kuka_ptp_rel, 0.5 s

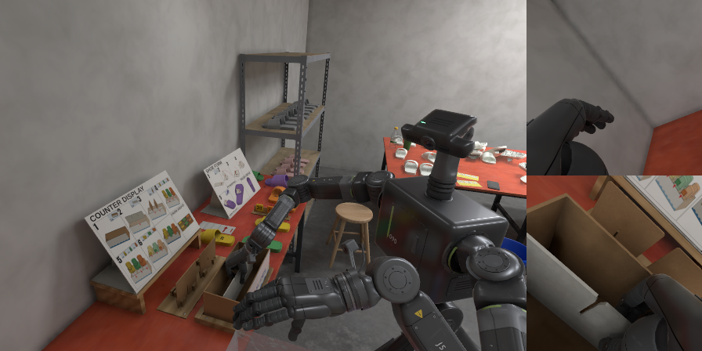R joints 68 46 -84 97 40 -73 82, 529 -246 66, -7 4 -100, 92 -39 -8, 0, tips 15 34 126, 21 48 121, 5 48 120, -10 41 65, -22 39 60. L joints 61 54 -29 122 41 -76 40, 531 255 426, 57 -6 -82, -82 9 -57, 96, tips 15 12 123, 21 -106 124, 4 -106 125, -13 -107 122, -28 -104 102. Torso joints 319. Base. Camera 619 619 867, -19 -90 -40, -98 20 2

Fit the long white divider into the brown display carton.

R: PTP_REL {A1 0.21, A2 -0.64, A3 0.55, A4 -2.64, A5 3.07, A6 0.60, A7 -2.39}
